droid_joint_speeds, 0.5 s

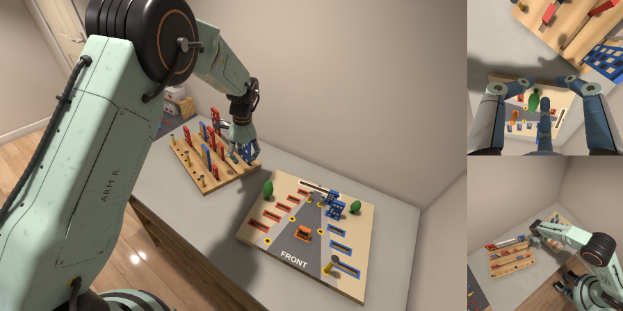R joints -11 38 86 -2 51 24, 544 108 173, -2 -1 -100, 98 -21 -1, 39, tips 0 -27 147, 24 14 146, -24 14 146. Torso joints 302. Base. Camera 99 -220 683, 57 47 -67, 62 -79 -3

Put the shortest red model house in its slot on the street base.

[-0.36, 0.08, -0.02, -0.06, -0.07, 0.62, 0.72, 0.000, 0.000, 0.000, 0.000, 0.000, 0.000, 0.000, 0.000, 0.000, 0.000, 0.000, 0.000, 0.000]
